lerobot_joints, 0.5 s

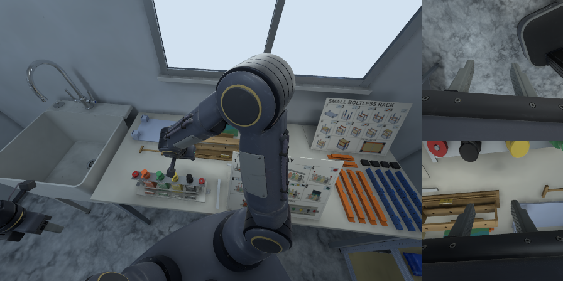R joints -44 34 -18 117 -42 38 -87, 422 -85 207, 29 -17 -94, 51 86 0, 55. L joints 38 12 10 112 -26 50 -42, 348 402 212, 0 0 -100, -50 -86 0, 55. Torso joints 592. Base. Head -25 52. Camera 40 -30 798, 56 -26 -79, -42 -91 0
{"right_j1.pos": -44.4, "right_j2.pos": 33.6, "right_j3.pos": -18.0, "right_j4.pos": 116.7, "right_j5.pos": -42.3, "right_j6.pos": 37.9, "right_j7.pos": -87.4, "right_grip.pos": 50, "left_j1.pos": 37.6, "left_j2.pos": 11.7, "left_j3.pos": 10.2, "left_j4.pos": 112.5, "left_j5.pos": -26.3, "left_j6.pos": 49.6, "left_j7.pos": -41.9, "left_grip.pos": 50, "t1.pos": 591.7, "forward.pos": 0.0, "left.pos": 0.0, "turn_left.pos": 0.0, "pan.pos": -24.9, "tilt.pos": 52.1}

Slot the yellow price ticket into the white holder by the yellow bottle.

{"right_j1.pos": -24.2, "right_j2.pos": 23.8, "right_j3.pos": -18.4, "right_j4.pos": 119.1, "right_j5.pos": -41.1, "right_j6.pos": 34.5, "right_j7.pos": -109.8, "right_grip.pos": 50, "left_j1.pos": 37.6, "left_j2.pos": 11.7, "left_j3.pos": 10.2, "left_j4.pos": 112.5, "left_j5.pos": -26.4, "left_j6.pos": 49.5, "left_j7.pos": -41.8, "left_grip.pos": 50, "t1.pos": 591.6, "forward.pos": 0.0, "left.pos": 0.1, "turn_left.pos": 0.0, "pan.pos": -24.8, "tilt.pos": 52.1}
